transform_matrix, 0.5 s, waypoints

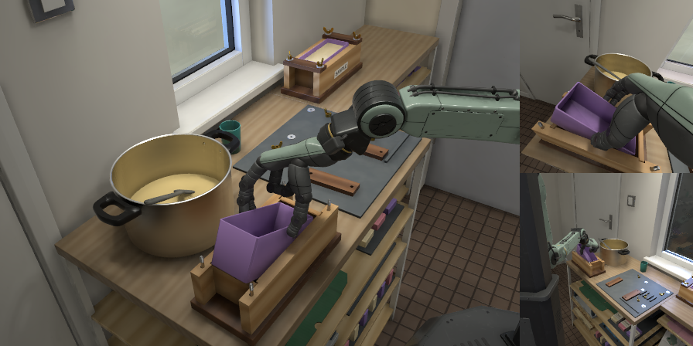R 615 -109 141, 35 27 -90, 63 -78 1, 77, tips 20 7 148, 31 104 150, 8 104 150, -14 48 80. Base. Camera 757 498 703, -17 -78 -60, -97 24 -4
matrix: 0.699 0.625 0.348 0.615 0.566 -0.780 0.266 -0.109 0.438 0.011 -0.899 0.141; gripper: 0.077; thumb: 0.020 0.007 0.148; index: 0.031 0.104 0.150; middle: 0.008 0.104 0.150; ring: -0.014 0.048 0.080
base: 0.000 0.000 0.000

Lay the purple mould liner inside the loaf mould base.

matrix: 0.717 0.631 0.296 0.613 0.586 -0.776 0.232 -0.113 0.376 0.007 -0.926 0.149; gripper: 0.061; thumb: 0.020 0.021 0.148; index: 0.031 0.097 0.150; middle: 0.008 0.098 0.149; ring: -0.014 0.048 0.074
base: 0.000 0.000 -0.001
